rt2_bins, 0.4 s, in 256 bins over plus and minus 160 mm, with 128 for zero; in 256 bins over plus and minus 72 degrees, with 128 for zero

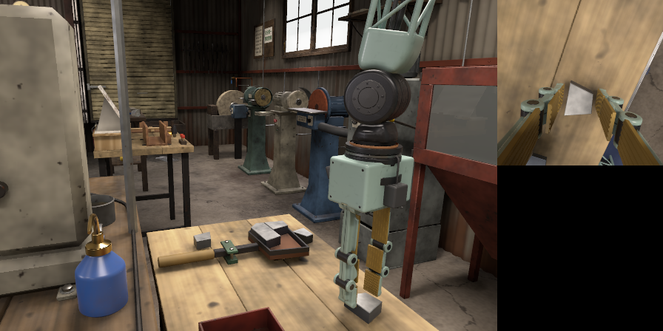R 533 340 47, 0 0 -100, 22 -98 0, 54. Base. Camera 52 735 413, 91 -34 -23, -34 -94 1

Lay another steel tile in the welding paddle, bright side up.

0 128 128 126 128 128 128 209 128 128 128
